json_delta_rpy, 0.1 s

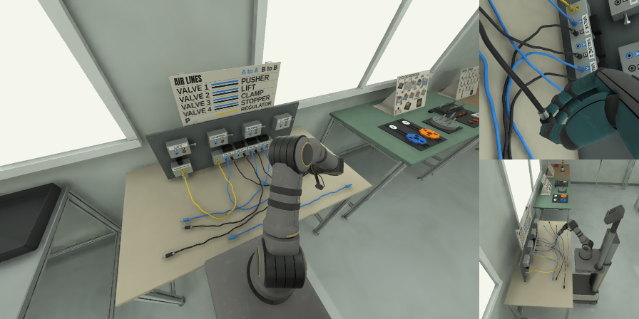R 364 -331 132, 24 -25 -94, 79 61 4, 9, tips 13 28 104, 20 50 105, 5 48 105. Base. Camera 13 126 758, 64 -27 -72, -40 -92 0

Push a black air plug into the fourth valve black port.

{"arm": {"position": {"x": 18.4, "y": -0.4, "z": -0.2}, "rotation": {"roll": -0.3, "pitch": 0.4, "yaw": 4.2}, "grip": 0.00}}
